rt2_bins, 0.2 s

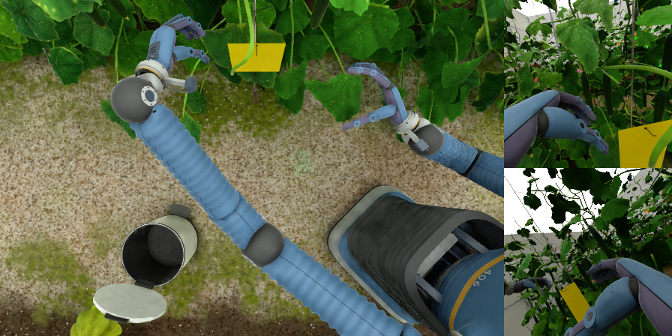R 674 -83 848, 73 69 1, 66 -70 29, 116, tips 15 -27 139, 23 111 142, 6 111 142, -11 111 137. L 1002 98 920, -17 -57 -80, -84 51 -19, 42, tips 15 -13 145, 23 -70 142, 6 -70 142, -10 -71 137. Camera 700 228 1722, 3 -2 -100, -71 -71 0

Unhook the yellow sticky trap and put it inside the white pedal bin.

0 128 128 128 128 128 128 0 128 128 128 128 128 128 128 128 128 128 128 128 130 105 126 129 132 111 162 128 128 128 128 128 128 128 128 128 128 128 128
